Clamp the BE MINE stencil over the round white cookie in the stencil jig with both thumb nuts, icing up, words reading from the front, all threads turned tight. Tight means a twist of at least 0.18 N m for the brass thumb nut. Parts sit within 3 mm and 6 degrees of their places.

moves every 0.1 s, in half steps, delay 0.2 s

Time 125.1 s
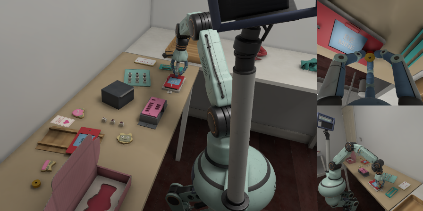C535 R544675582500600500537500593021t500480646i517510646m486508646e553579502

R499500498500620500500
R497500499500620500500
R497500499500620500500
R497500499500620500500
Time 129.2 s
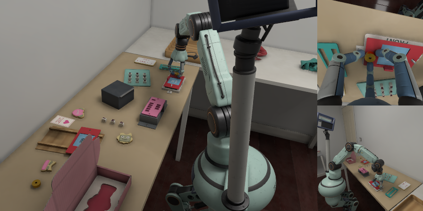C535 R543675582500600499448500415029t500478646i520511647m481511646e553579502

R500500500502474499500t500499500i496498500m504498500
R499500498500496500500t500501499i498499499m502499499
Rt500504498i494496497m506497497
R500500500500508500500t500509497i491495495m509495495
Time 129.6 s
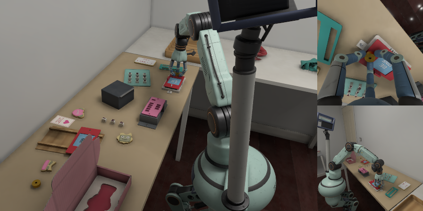C535 R543675581501600500488500401024t500479647i517510647m483510647e552579502

R501500502500550500500t500510496i489494494m510494494
R499500503500594500500m509494495
R501500502500616500500t500508497
R501498502501620502500
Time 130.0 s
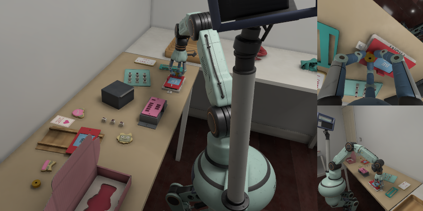C535 R543676581501600500464500407022t500481646i517509646m484510646e552579502

R501498502501622502500m509493495
R501500502498620501500
R501500502498620501500
R501500502500620500500
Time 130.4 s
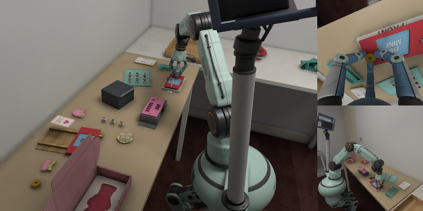C535 R543676582500600500405500470022t500481646i517509646m484510646e553579502

R503498501500620500500
R503498501498622501500
R503500501498620501500
R502500499500620500500
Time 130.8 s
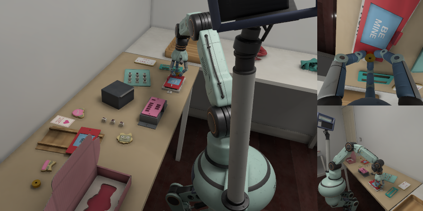C535 R543676582500600500417500556022t500481646i517509646m485510646e553579502

R502500499500620500500
R502500499500620500500
R502498499500620500500
R502498499500620500500
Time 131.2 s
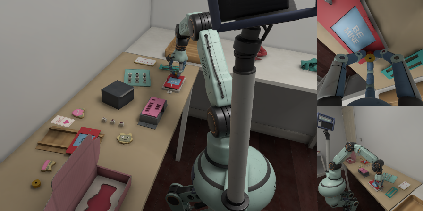C535 R543676582500600500492500600022t500481646i517509646m485509646e553579502

R501500497498620501500
R501500497500620500500
R501500497500620500500
R501498497500620500500
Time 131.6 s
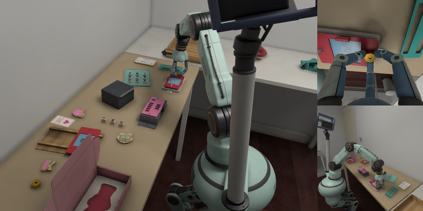C535 R543676581500600500573500568022t500480646i517509646m485509646e553579502

R499498498500620500500m508493496
R499500498500620500500
R499500498500622500500
R499498498498620501500t500506497i492496496m506495497
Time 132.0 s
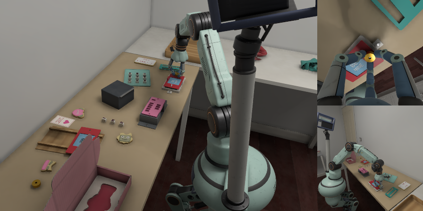C535 R543676581500600500599500485022t500480646i517509646m485509646e553579502

R498498501498618501500t500502499i497499499m502499499
R498500501500614500500t500499500i501501500m499501500
R498500501500570500500t500497500i503502500m498502500
R500500500500526500500t500496500i503502500m497501500
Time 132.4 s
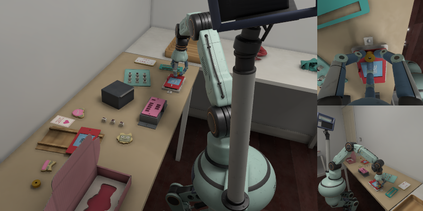C535 R543676581500600500551500414023t500480646i517509646m484510646e553579502

R500500500
Rm498501500
Rm498501500
Ri501501500m498501500
R500500500500472500500
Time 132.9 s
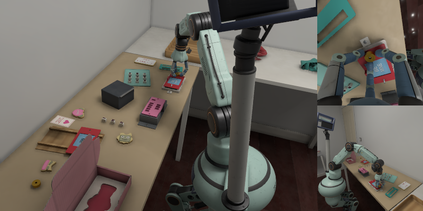C535 R543676581500600500531500405031t500476646i520511646m481511646e553579502

R502500499500426500500
R502500499500392500500
R502500499502380499500
R502500499502380499500
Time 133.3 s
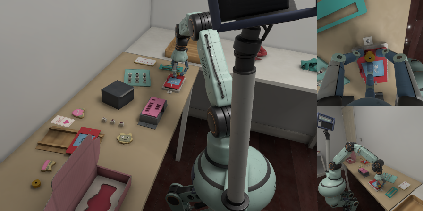C535 R543676581500600500563500422033t500476646i521512646m479512646e553579502

R500500500500382500500
R501500502500380500500
R503500501500380500500
R503500501500378500500
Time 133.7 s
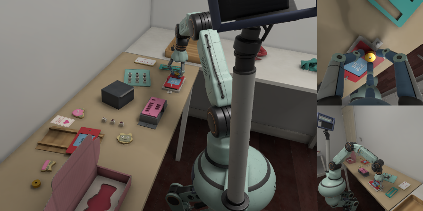C535 R543676581500600500600500500033t500476646i521512646m479512646e553579502

R501500502500378500500
R499500503500380500500
R500500500500382500500
R500500500500382500500
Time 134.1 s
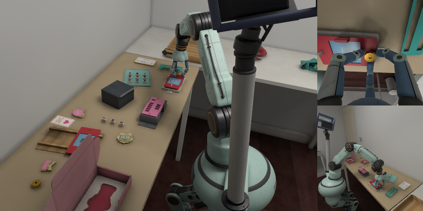C535 R544676582500600500561500579033t500476646i521512646m479512646e553579502

R501500502500380500500
R499500503500380500500
R498500501500378500500
R497500499500380500500
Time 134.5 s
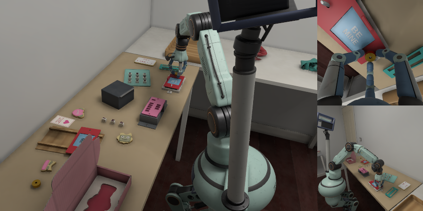C535 R544676582500600500477500597033t500476646i521512646m479512646e553579502

R498500501503380501500
R498500501503380501500
R499500498500380500500
R499500498499382498500
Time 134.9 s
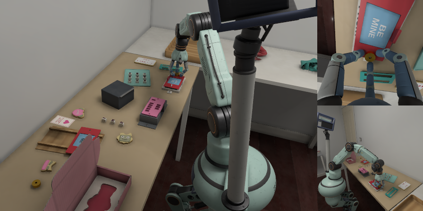C535 R543676582499600500409499542033t500476646i521512646m479512646e553579502

R500500500502380499500
R500500500502380499500
R499500498500380500500
R499500498500380500500t500505500i496498500m504498500
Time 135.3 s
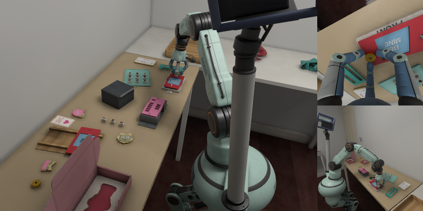C535 R543676582500600500411500455033t500476646i521512646m479512646e553579502

R499500498500380500500
R499500498502406499500i496498500m504498500
R500500500502454499500t500500501i496498500m504498500
R500500500500488500500t500499500i500499500m504498500
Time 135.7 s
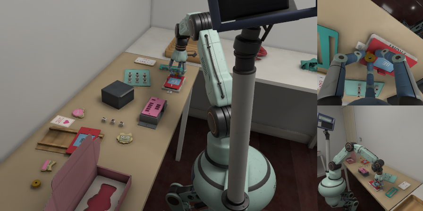C535 R543676581500600500477500403026t500479647i518511646m482511646e553579502

Ri501500500m502499500
Rt500505498i496497498m504498498
R500500500500528500500t500512495i487492493m512493493
R501500502500574500500t500517493i480488489m518489489
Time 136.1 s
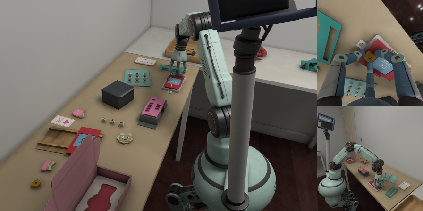C535 R543676581500600500489500401025t500478647i518511647m484510647e553579502

R501500502500606500500t500519491i477487486m521487486
R501500502500616500500t500520490i475486484m524485484
R500500500498618501500t500522488i472484481m527484481
R501500502498620501500t500524486i470482478m529482478
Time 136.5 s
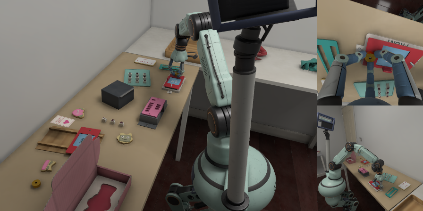C535 R543676582500600500436500423021t500482646i516510646m485509646e553579502

R503500501500618500500t500526485i469481476m530482476
R502498499500616500500
R502498499498618501500t500525485
R503500501498620501500
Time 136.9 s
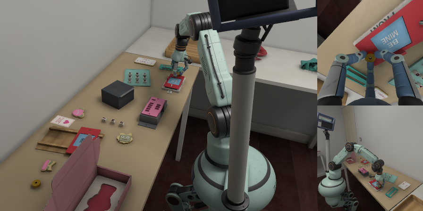C535 R543676582500600500400500500020t500482646i516510646m486509646e553579502

R502500499500618500500
R502498499500618500500
R502498499500618500500t500523487i470484479m527482480
R502500499500618500500i469483477m528482478
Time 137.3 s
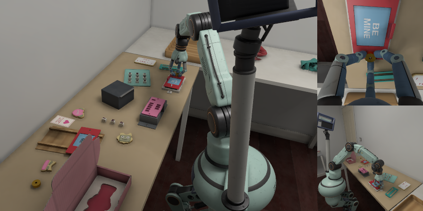C535 R543676582500600500437500577020t500482646i516509646m486510645e553579502

R502498499500618500500t500525485i468483476m529481477
R502498499498618501500
R502500499498614501500
R499498498500602500500m526480478
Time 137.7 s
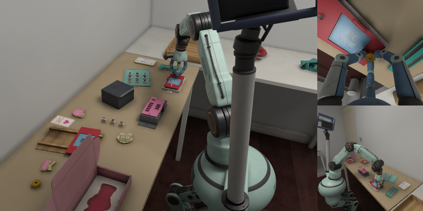C535 R544676582500600500520500598020t500482646i516510646m487510645e553579502

R497498499500590500500
R498500501500578500500i467484476m523477479
R500498500500566500500i466487476m521474478
R502498499500556500500i465490477m520472479
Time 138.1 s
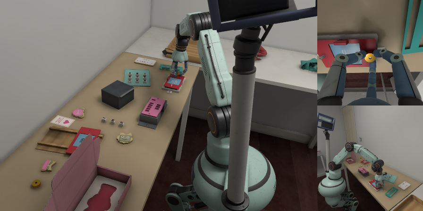C535 R543676581500600500580500560020t500482646i518506645m491514645e553579502

R500498500500546500500i463492476m519471479
R501498497500536500500i465495478m519469479
R502498495500524500500t500526485i465497479m518468478
Ri465499479m517466478
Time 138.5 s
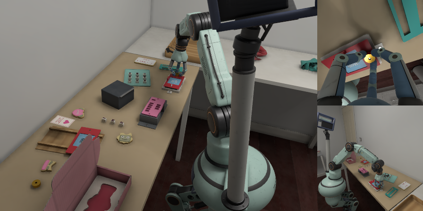C535 R543676582500600500597500526019t500482646i517501644m492516644e553579502

hold
Rt501526484i465501479m516464477
Rt501527484i464502480m516463477
Rt501514493i480497490m511480489
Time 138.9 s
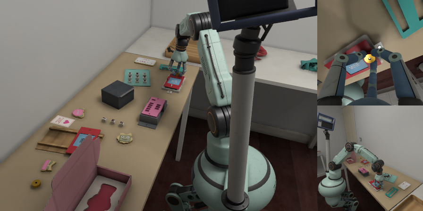C535 R543676582499600500598500519019t500482646i517501644m492516644e553579502

Rt500500501i500499500m501500500
Rt500498500i502501500m498501500
Rt500496500i503503500m496502500
Rm495501500
Rm497501500
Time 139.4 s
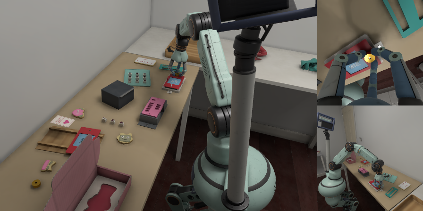C535 R543676581499600500598500519023t500480647i520500645m492517645e553579502

R500500500t500500499i499502499
hold
R500496500t500501500
R500490500i498501500
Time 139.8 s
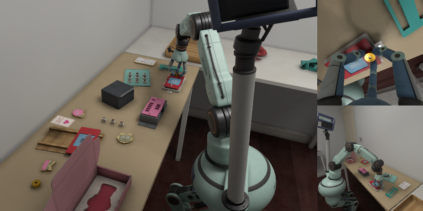C535 R544676581500600500598500519028t500477646i522503645m488518645e553579502

R488474492504496500500
R467450477511492500500
R439438456524484501500t500499500i501502501m496499501
R409438436541472505500i501505501m494497501
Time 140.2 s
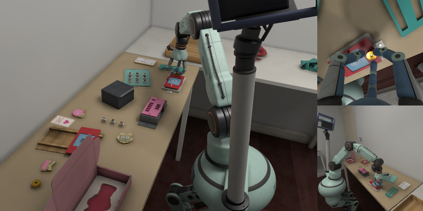C535 R542672580499600502598500521027t500478646i520504645m488518645e553577500

R394448420551464507500t500498501i501506502m493496502
R391460413552458507500i501506501m494496501
R391470408551454509500
R395478407548454511500
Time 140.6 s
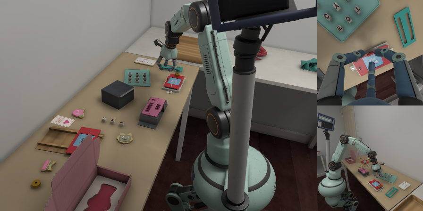C535 R522660566492594532591494541030t500477646i521509646m482515646e549562476

R396482404544454512500
R398486404539454512500
R401488402534456510500
R402490398528456510500
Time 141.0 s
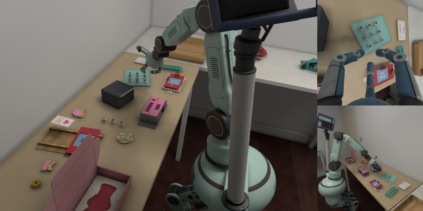C535 R499654546469577556573481566033t500476647i522512646m480513646e552553453

R401492396521456509500
R405496394516456507500
R409498395515456505500
R414498395512458502500
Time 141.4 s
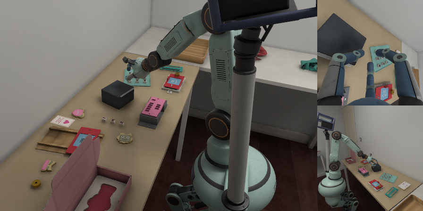C535 R478652524446562556550470581033t500476647i522512646m480513646e555551446

R414500390508458499500
R418502389507458497500
R421504387507458497500
R425504386505458496500
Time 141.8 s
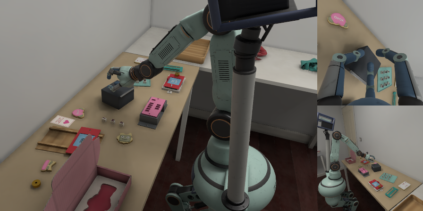C535 R460651500430557542524463590033t500476647i522512646m479513646e555551444

R426506383504458494500
R430508382505460491500
R434508380506460489500
R437510379505460485500
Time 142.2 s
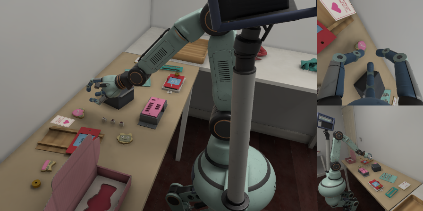C535 R444651475422558523495458591033t500476647i522512646m479513646e552552444

R441512382505462481500
R448512389504464479500
R452512394505466476500
R451516380507464469500
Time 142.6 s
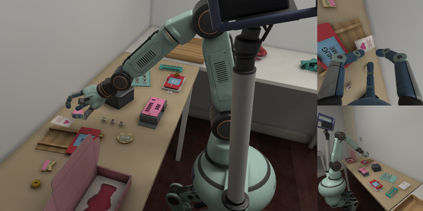C535 R432653449426567504465456583033t500476647i522512646m479513646e545554443

R450520363509458459500t500499500i500501501m499500501
R451526354513456452500
R454530357517456446500t500497500i502502500m497501500
R461538367518460445500
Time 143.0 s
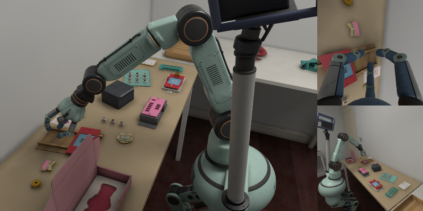C535 R423657422446584491434464566033t500476647i522512647m479513647e533559439

R468546379517466447500
R477554406516474455500
R485556433512482465500
R492542464506492478500
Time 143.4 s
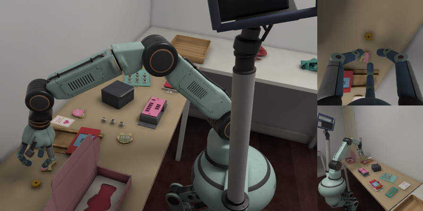C535 R416667395485599495409488540038t500473647i523514646m477514646e509578425

R497524488504498490500
R500508500
hold
hold
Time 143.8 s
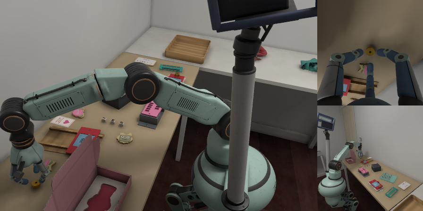C535 R415675388500600500406500535039t500473647i524514646m476514646e497597416

R500500500
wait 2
R497500499
hold
R500500500
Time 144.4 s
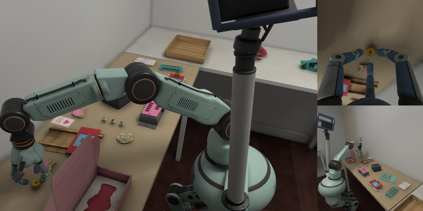C535 R415675388500600500406499535039t500473647i524514646m476514646e497597416

hold
hold
R500506500
R500514500
